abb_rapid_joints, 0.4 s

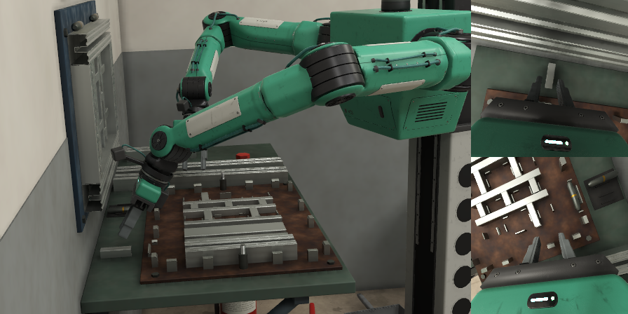R joints 103 59 -121 119 87 -45 -1, 529 -223 80, 20 36 -91, 87 -50 -1, 39. L joints 95 19 -119 72 -102 40 -133, 798 87 55, 50 -16 -85, -31 -95 -1, 32. Torso joints 613. Base. Camera 1105 1434 563, -37 -89 -26, -92 40 -4
T_ROB_R: MoveAbsJ [102.6,59.0,-120.7,119.1,86.8,-45.0,-1.5], vmax, fine, tool0;
T_ROB_R: g_MoveTo 38.5;
T_ROB_L: MoveAbsJ [94.6,19.0,-119.1,72.3,-101.8,40.4,-133.0], vmax, fine, tool0;
T_ROB_L: g_MoveTo 31.7;
Set_torso [612.7];
Set_base [0.0,0.0,0.0];

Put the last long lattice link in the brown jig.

T_ROB_R: MoveAbsJ [109.2,71.1,-123.7,116.8,90.3,-54.9,3.7], vmax, fine, tool0;
T_ROB_R: g_MoveTo 67.6;
T_ROB_L: MoveAbsJ [94.6,18.7,-119.0,72.3,-102.0,40.4,-132.7], vmax, fine, tool0;
Set_torso [609.7];
Set_base [0.2,0.0,0.0];
